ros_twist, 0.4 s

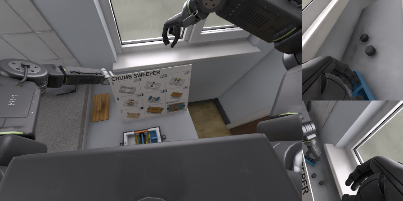R 521 -118 381, 0 0 -100, 76 64 0, 14, tips 13 26 104, 20 52 105, 5 53 105, -9 34 55, -18 33 50. L 586 143 34, 0 0 -100, -78 63 0, 20, tips 12 -23 104, 20 -55 105, 5 -55 105, -8 -34 56, -18 -33 50. Base. Head -5 62. Camera 119 -6 653, 47 -4 -88, -9 -100 0

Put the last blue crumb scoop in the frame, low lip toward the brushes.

right_twist: {linear: {x: 0.000, y: 0.000, z: 0.000}, angular: {x: 0.00, y: 0.00, z: 0.00}}
right_gripper: {position: 0.014}
right_thumb: {thumb_x: 0.000, thumb_y: 0.000, thumb_z: 0.000}
right_index: {index_x: 0.000, index_y: 0.000, index_z: 0.000}
right_middle: {middle_x: 0.000, middle_y: 0.000, middle_z: 0.000}
right_ring: {ring_x: 0.000, ring_y: 0.000, ring_z: 0.000}
right_little: {little_x: 0.000, little_y: 0.000, little_z: 0.000}
left_twist: {linear: {x: 0.000, y: 0.002, z: -0.005}, angular: {x: 0.00, y: 0.00, z: 0.00}}
left_gripper: {position: 0.019}
left_thumb: {thumb_x: 0.000, thumb_y: -0.005, thumb_z: 0.000}
left_index: {index_x: 0.000, index_y: 0.004, index_z: 0.000}
left_middle: {middle_x: 0.000, middle_y: 0.006, middle_z: 0.000}
left_ring: {ring_x: 0.000, ring_y: 0.000, ring_z: 0.000}
left_little: {little_x: 0.000, little_y: 0.000, little_z: 0.000}
cmd_vel: {linear: {x: 0.000, y: 0.000}, angular: {z: 0.000}}
head: {pan: 0.00, tilt: 0.00}
